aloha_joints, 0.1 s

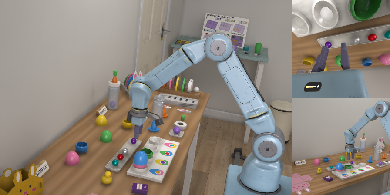R joints 3 31 9 104 -21 53 -1, 556 36 76, 0 0 -100, 4 100 0, 34. Torso joints 478. Base. Camera 210 1391 750, 22 -91 -34, -96 -27 10
[0.047, 0.542, 0.165, 1.817, -0.366, 0.925, -0.026, 0.47, 0.478, 0.000, 0.000, 0.000]

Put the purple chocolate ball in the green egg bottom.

[0.101, 0.582, 0.158, 1.746, -0.377, 0.958, -0.099, 0.47, 0.478, 0.000, 0.000, 0.000]
